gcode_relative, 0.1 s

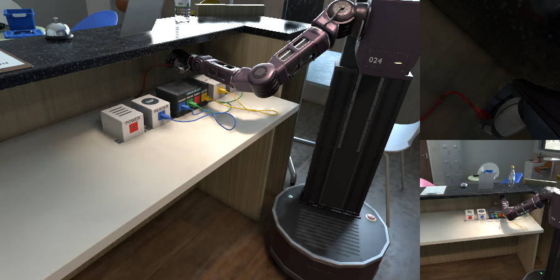R 75 -772 875, -27 -69 -67, -37 -56 74, 8, tips 12 28 105, 17 49 105, 3 49 105, -11 43 102, -23 46 91. Base. Camera 1190 -187 1257, -81 -29 -51, -35 93 4

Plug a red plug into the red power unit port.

G91 G1 X18.2 Y-0.8 Z1.6 A0.1 B-0.9 C0.0 S0.0
